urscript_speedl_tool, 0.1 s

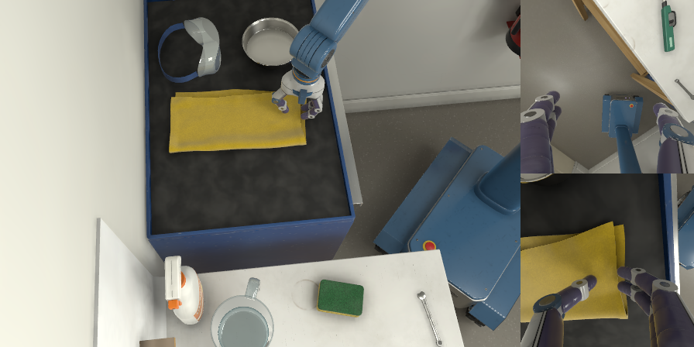R 88 1028 616, -8 100 1, 99 8 -8, 28, tips 0 -23 145, 12 22 146, -12 22 146. L 588 916 -56, 0 100 0, -78 0 63, 126, tips 0 75 145, 12 -74 147, -12 -74 147. Camera 1125, 0 92 40, 100 0 0

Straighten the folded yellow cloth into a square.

speedl(in_tool([-0.001, 0.004, 0.025, 0.00, 0.00, 0.00]), a=5) # right
rq_move(197) # right
set_thumb([0.000, 0.000, 0.000]) # right
set_index([0.000, 0.000, 0.000]) # right
set_middle([0.000, 0.000, 0.000]) # right
speedl(in_tool([0.000, 0.000, 0.000, 0.00, 0.00, 0.00]), a=5) # left
rq_move(0) # left
set_thumb([0.000, 0.000, 0.000]) # left
set_index([0.000, 0.000, 0.000]) # left
set_middle([0.000, 0.000, 0.000]) # left
